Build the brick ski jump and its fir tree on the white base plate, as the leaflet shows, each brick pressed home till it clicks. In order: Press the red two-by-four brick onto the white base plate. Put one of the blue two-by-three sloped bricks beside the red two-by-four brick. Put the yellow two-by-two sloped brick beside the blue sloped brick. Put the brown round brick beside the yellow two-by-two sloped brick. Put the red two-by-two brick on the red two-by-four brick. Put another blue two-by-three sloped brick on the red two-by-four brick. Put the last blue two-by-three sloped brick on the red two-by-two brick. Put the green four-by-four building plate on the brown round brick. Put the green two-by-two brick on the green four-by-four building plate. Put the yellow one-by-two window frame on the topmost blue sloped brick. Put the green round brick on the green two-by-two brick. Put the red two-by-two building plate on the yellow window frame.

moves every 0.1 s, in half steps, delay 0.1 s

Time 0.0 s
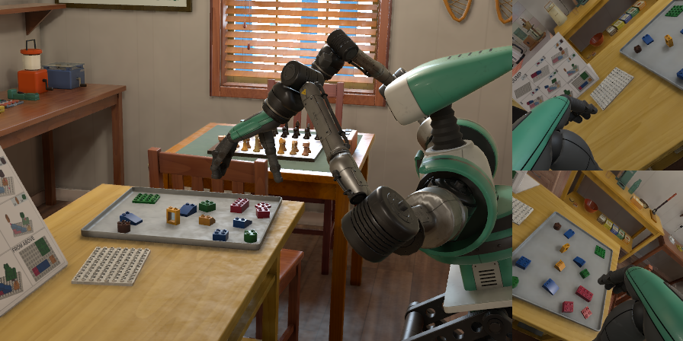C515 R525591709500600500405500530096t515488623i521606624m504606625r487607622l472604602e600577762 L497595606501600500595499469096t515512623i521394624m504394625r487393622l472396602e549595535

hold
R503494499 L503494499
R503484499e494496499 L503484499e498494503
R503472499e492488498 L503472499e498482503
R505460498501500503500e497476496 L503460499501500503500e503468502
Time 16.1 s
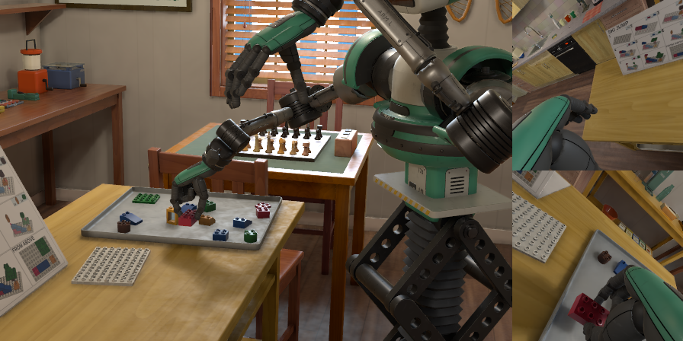C515 R461641675501600501403501524014t515526624i515567625m507545563r490543556l478542551e529588743 L504547544501600500596499527096t515512623i521394624m504394625r487393622l472396602e584553519

R449502403500492500500
R449502403500492500500
R449502403499492502500
R447504402499490502500
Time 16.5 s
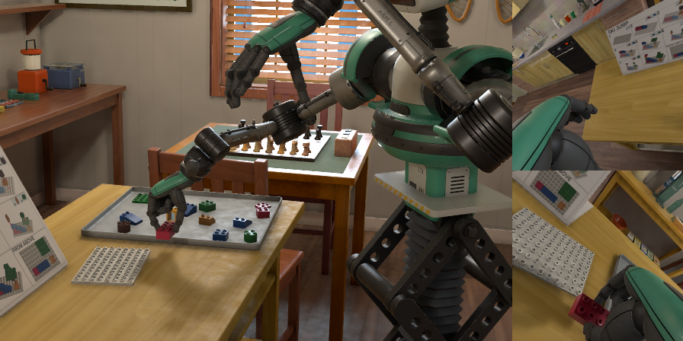C515 R450641654501600502402501518014t515526624i515567625m507545563r490543556l478542551e518594723 L505547544501600500596499527096t515512623i521394624m504394625r487393622l472396602e584553519

R447504402499490502500
R449502403499490502500
R452502409501490503500
R459506425501490503500
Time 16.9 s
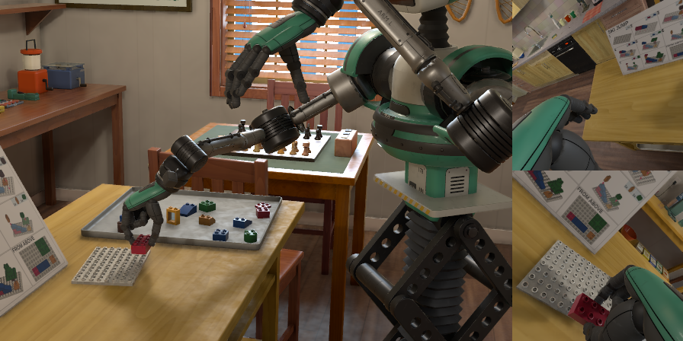C515 R439642633501600502401501511014t515526624i515567625m507545563r490543556l478542551e512593701 L504547544501600500596499527096t515512623i521394624m504394625r487393622l472396602e584553519

R467510443
R479516468499496502500t501521493r500501500
R491518488
R497514498
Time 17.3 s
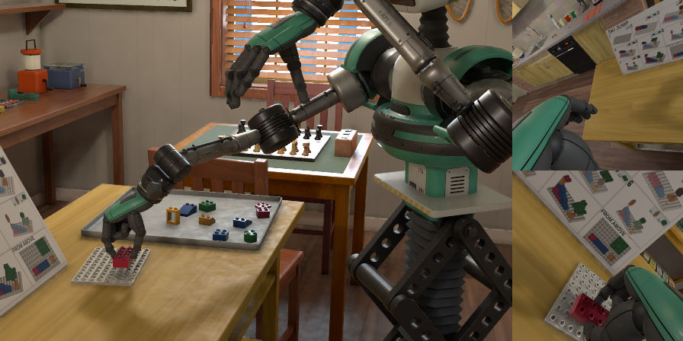C515 R432644620500600503400500506014t515526624i515567625m507545563r490543556l478542551e510589685 L504547544501600500596499527096t515512623i521394624m504394625r487393622l472396602e584553519

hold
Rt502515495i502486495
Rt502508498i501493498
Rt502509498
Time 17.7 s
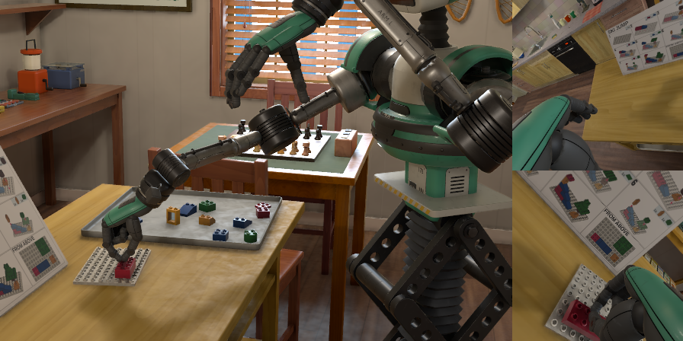C515 R431645620500600503400500505000t515541619i517552621m507545563r490543556l478542551e511589684 L505547544501600500596499527096t515512623i521394624m504394625r487393622l472396602e584553519

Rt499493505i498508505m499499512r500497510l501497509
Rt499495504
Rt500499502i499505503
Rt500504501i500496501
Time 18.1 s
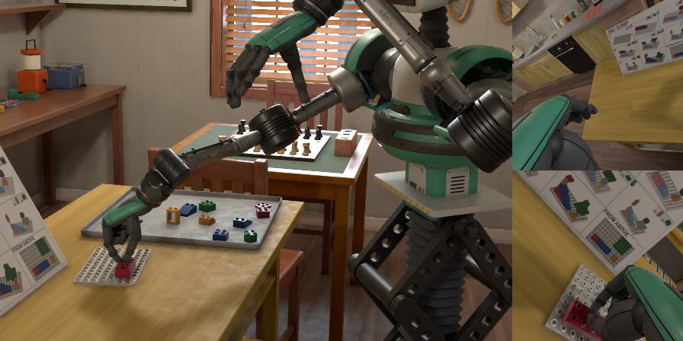C515 R432645620500600503400500505000t515537624i516557625m506543572r490540564l479539558e511589684 L505547544501600500596499527096t515512623i521394624m504394625r487393622l472396602e584553519

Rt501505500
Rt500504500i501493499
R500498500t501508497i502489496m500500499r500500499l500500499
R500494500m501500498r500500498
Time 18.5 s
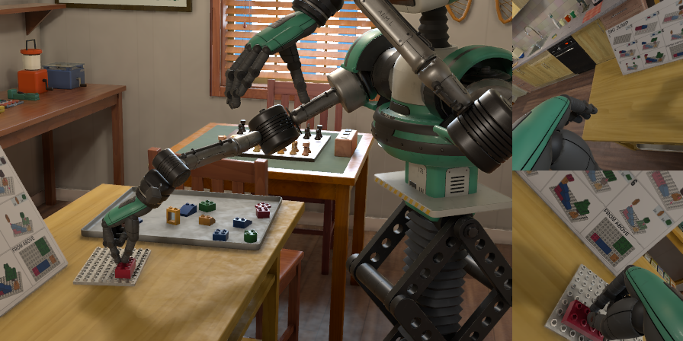C515 R431645620500600503400500505000t515541624i516555626m506544574r490540566l479539560e511589684 L505547544501600500596499527096t515512623i521394624m504394625r487393622l472396602e584553519

R500492500t501502499i501497499l500501499
R500492500t500489501i499510501m500500499r500500501
R504494500497500505500t500478501i498523501m500500501l501500501
R512496500495498513500t500477500i498523500e500512532
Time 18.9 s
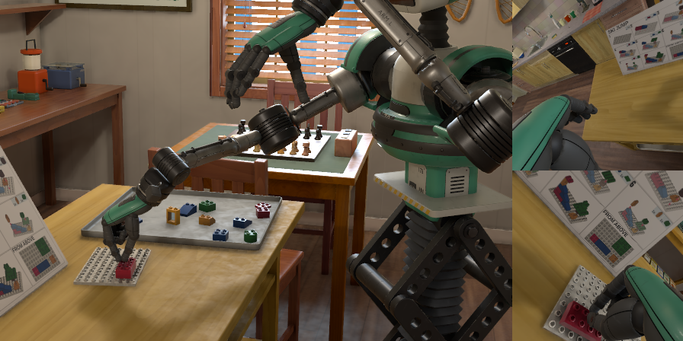C515 R431644620500600503400500505000t515539624i517554626m506544573r490540564l478539558e510589684 L504547544501600500596499527096t515512623i521394624m504394625r487393622l472396602e584553519

R513498501497496514500i499514499l500500501
R512496500499496511500m500500501
R508496498499498506500t500498500
hold
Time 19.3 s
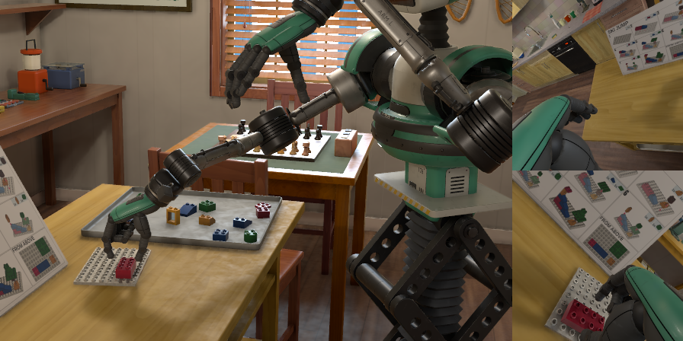C515 R434643619491600500400491503028t515517624i515576626m507544574r490540566l479539560e511591690 L505547544501600500596499527096t515512623i521394624m504394625r487393622l472396602e584553519

hold
hold
hold
R500502500499500497500
R499508502499500493500
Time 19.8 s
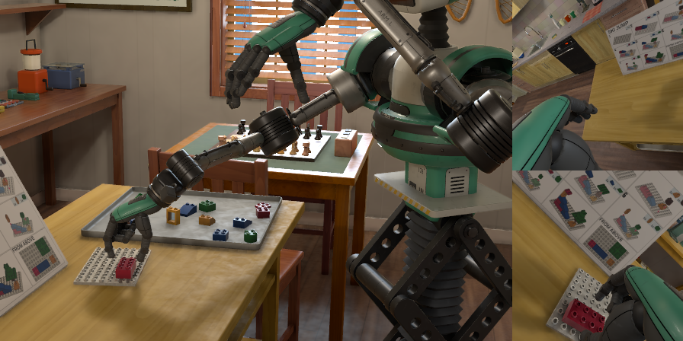C515 R434643619490600500401490503029t515516624i515576625m506544574r490540566l478539560e511592690 L504547544501600500596499527096t515512623i521394624m504394625r487393622l472396602e584553519

R497518501501498489500
R497522501500498488500t500504500i500497500
R500520500499498490500t500506500i500495500
R500512500499498493500i500495500
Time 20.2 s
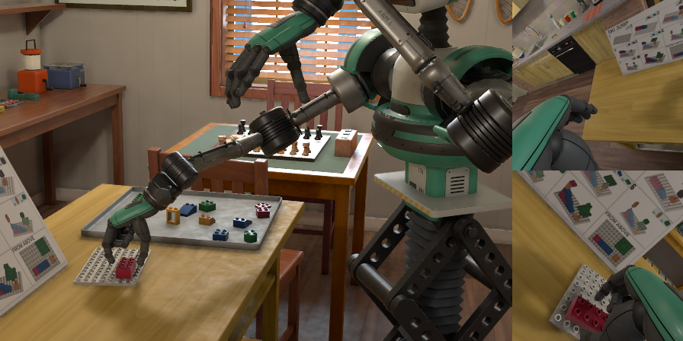C515 R434646619497600500400497502027t515517624i515576625m506544574r490540566l478539560e511591688 L505547544501600500596499527096t515512623i521394624m504394625r487393622l472396602e584553519

R500506500t500505500i500495500
Rt500504500i500495500
Rt500504500i500495500
Rt500505500i500494500
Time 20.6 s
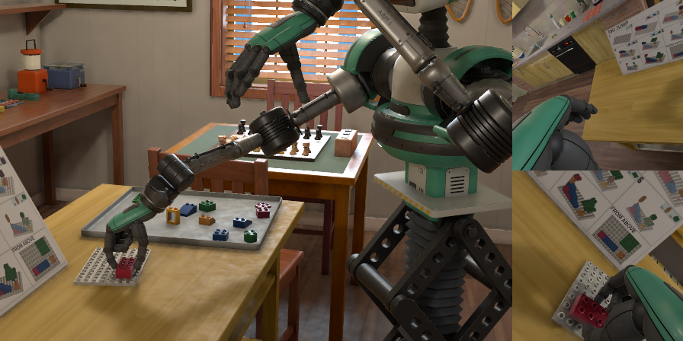C515 R434648619500600500400500501018t515524625i515570626m507544574r490540566l478539560e511591687 L505547544501600500596499527096t515512623i521394624m504394625r487393622l472396602e584553519

Rt500504499i501495499
Rt501513496i502487496m500500497r500500498l501500498
Rt502521494i503479493r500500497
Rt502523493i503478493m500500497r500500497l501500497
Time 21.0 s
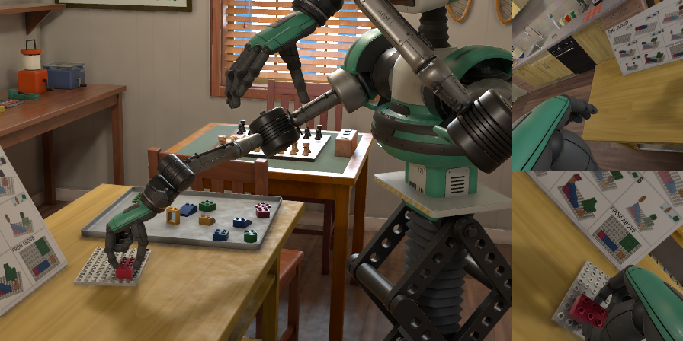C515 R434648619500600500400500502015t515525624i515567625m507544574r490540565l479539559e511591687 L505547544501600500596499527096t515512623i521394624m504394625r487393622l472396602e584553519

Rt502523493i503478493m500500497r500500497
R499496502m500500497r500500497l500500498
R499492502501502498500m500500497r500500497l500500498
R496492500i504478492m500500497r500500497l500501498
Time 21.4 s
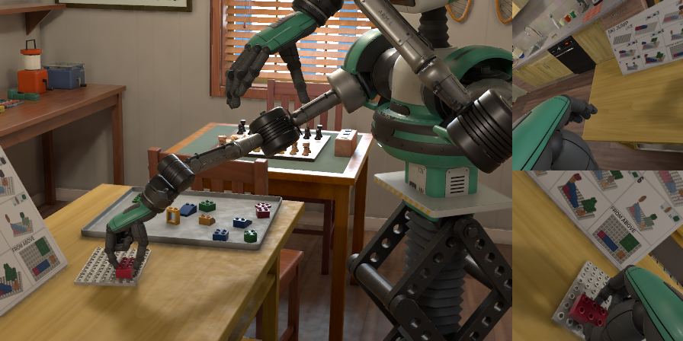C515 R434648619500600500400500502014t515526624i515567625m507544569r490540561l479539556e511591687 L505547544501600500596499527096t515512623i521394624m504394625r487393622l472396602e584553519

R494496499503502499500
Rm500500497r500501497l500501498
hold
R499498502m500500497l500501498
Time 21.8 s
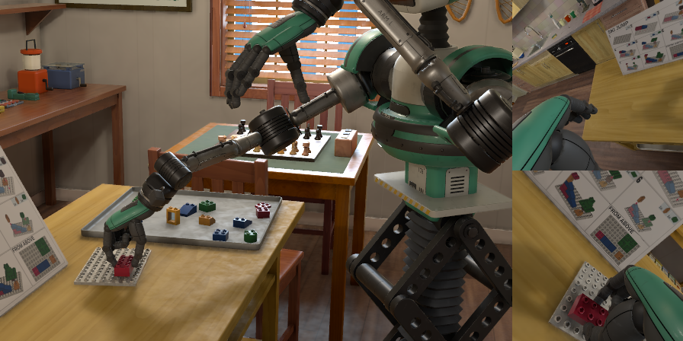C515 R433647619501600501400501503014t515526624i515566625m507544566r490540558l479540553e511590685 L504547544501600500596499527096t515512623i521394624m504394625r487393622l472396602e584553519

hold
Rm500501498r500501499l500501499
hold
R500502500
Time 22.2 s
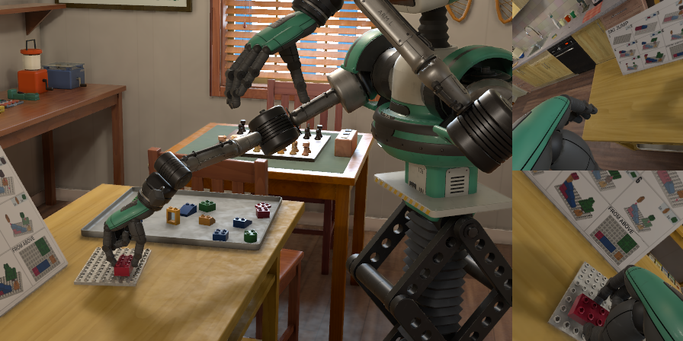C515 R433647620501600501400501503015t515526624i515566625m507545563r490542556l478542551e511590685 L505547544501600500596499527096t515512623i521394624m504394625r487393622l472396602e584553519

R500504500499500502500r499502499
R503506499
R502508501
hold
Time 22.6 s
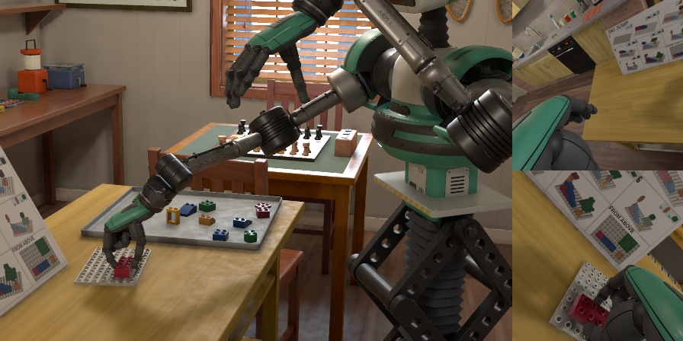C515 R433648619500600501400500503015t515526624i515566625m507545562r490543556l478542551e511591686 L505547544501600500596499527096t515512623i521394624m504394625r487393622l472396602e584553519

R500502500
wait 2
R500508500t504531488i505471488
R500514500t504533487i505469487
R502520501i506469487
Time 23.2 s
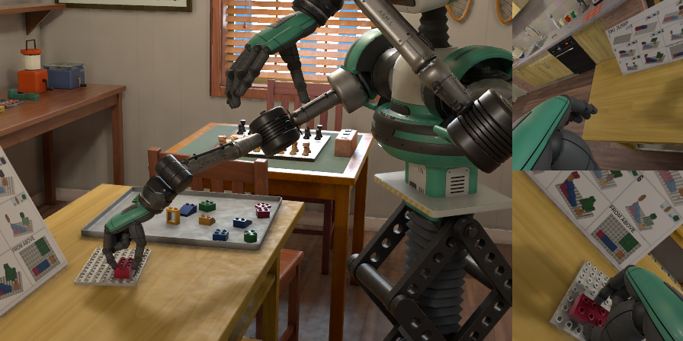C515 R433649619500600501400500503014t515526624i515566625m507545562r490543556l478542551e511591685 L505547544501600500596499527096t515512623i521394624m504394625r487393622l472396602e584553519

R502526501500502500500
R499532502
R501536503
hold
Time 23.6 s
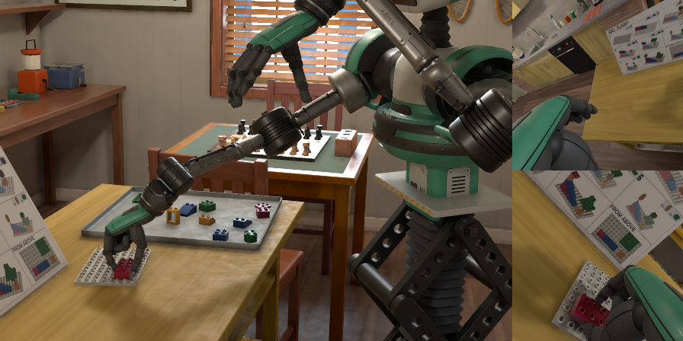C515 R433650619499600500400499504014t514526624i515566625m507545562r490543556l478542551e512591684 L505546544501600500596499527096t515512623i521394624m504394625r487393622l472396602e584553519

hold
hold
R501524503t503525492i504476491
R501518503t501509498i501491498
R501512503t500499500i500501500
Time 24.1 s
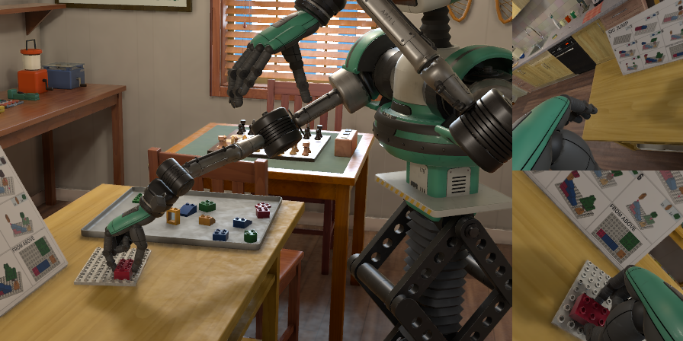C515 R433650619499600500400499504014t514526624i515566625m507545562r490543556l478542551e512591684 L505546544501600500596499527096t515512623i521394624m504394625r487393622l472396602e584553519

R502506501t500499500i500501500
R502502501t500499500i500501500
R502498501t500499500
R499490502t500495500i500504500m500500501
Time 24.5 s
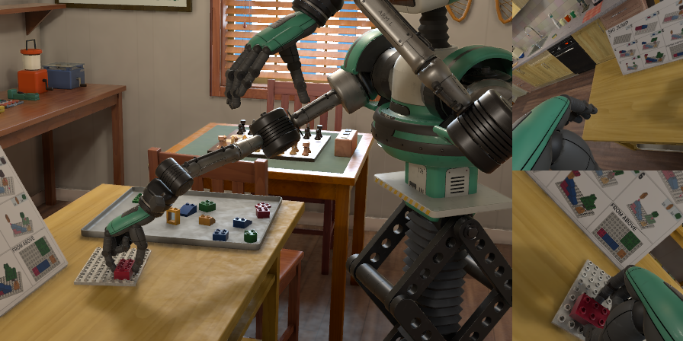C515 R433650619500600501400500504018t514524624i515568625m507545562r490543556l478542551e511591685 L505547544501600500596499527096t515512623i521394624m504394625r487393622l472396602e584553519

R499476502t501491500i501509500m500499505r500499502l500500503
R503456504t501493500i500508500m500498507r500498506l501498505
R509444509t501497500i500504500m500498507r500498504l501497504e487486527
R526450535503504499500m499500506r500498506l501498504
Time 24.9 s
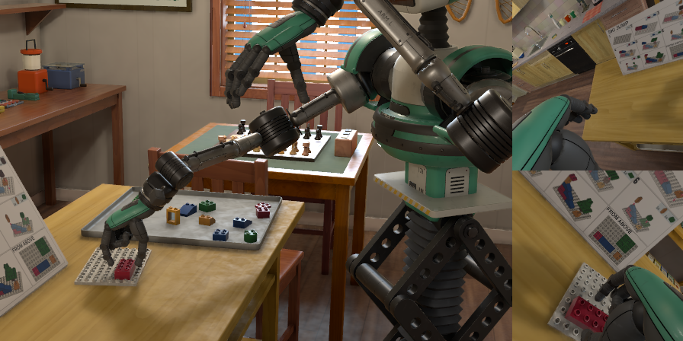C515 R433645620500600501400500504028t515517624i515576625m507543567r490542558l478541554e511591687 L504547544501600501596499527096t515512623i521394624m504394625r487393622l472396602e584553519

R547464563504510497500m499501504r500499505l501499503
R560482581506512497500m500501503l500500502
R566496587506512497500r500500502l500500502
R568502588506512497500
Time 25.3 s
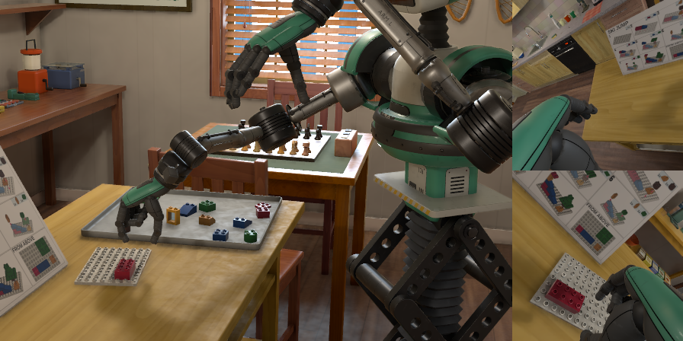C515 R441637631500600503400500509029t515516624i515577625m506544573r490540565l479539558e511592701 L504547544501600501596499527096t515512623i521394624m504394625r487393622l472396602e584553519

R568504588506512497500r500500501e526506585
R568504588508512498500e528498582
R568506588508514498500e532496579
R567506590506514497500
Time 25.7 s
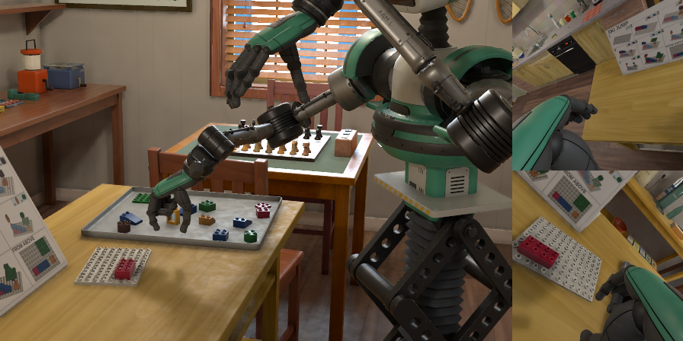C515 R456638650501600507402500518029t515516624i515577625m506544574r490540566l478539560e517594720 L504547544501600501596499527096t515512623i521394624m504394625r487393622l472396602e584553519

R567506590507512495500
R567504590507512495500
R568504588508514498500
R568504588508514498500
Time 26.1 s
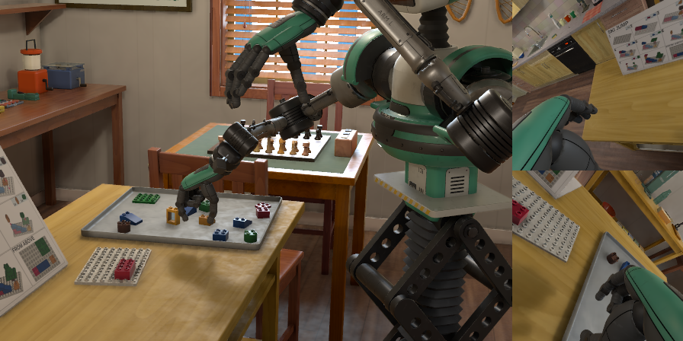C515 R470639669504599512404501527029t515516624i515577625m506544574r490540566l478539560e525591736 L505547544501600501596499527096t515512623i521394624m504394625r487393622l472396602e584553519

R568504588506512497500
R565504589506512497500
R563506585506512497500
R554510571506510497500
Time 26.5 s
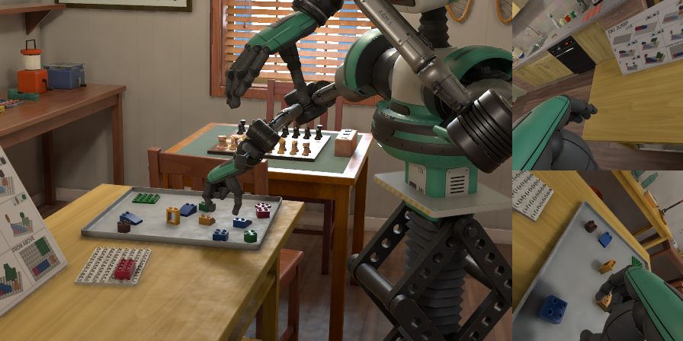C515 R484639688506599516407500536029t515516624i515577625m506544574r490540566l478539560e535584751 L505547544501600501596499527096t515512623i521394624m504394625r487393622l472396602e584553519

R542516555505508498500
R525522534503506499500
R510522515
R503514504
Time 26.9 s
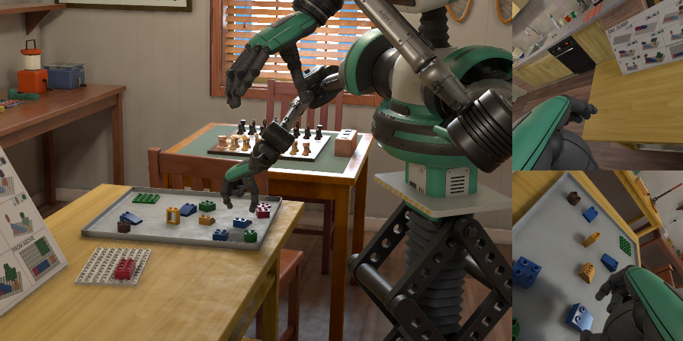C515 R493643700508598518409500542029t515516624i515577625m506544574r490540566l478539560e542575759 L505547544501600501596499527096t515512623i521394624m504394625r487393622l472396602e584553519

hold
hold
hold
R501512503501500498500
